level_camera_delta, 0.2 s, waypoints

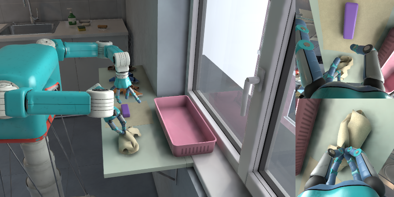R -121 717 1035, 54 81 -23, -79 58 20, 0, tips 0 -7 124, 7 0 123, 0 5 121, -10 0 123. L -130 649 1219, 0 100 -1, 51 1 86, 40, tips 0 27 123, 96 0 109, 0 -27 123, -96 0 108. Base. Camera 768, 0 47 88, 100 1 0

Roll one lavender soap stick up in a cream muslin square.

R499502501500500499500t500523483i471500476m500475479r531500475 L500500500t500500500i500500500m500500500r501500500 B500500500
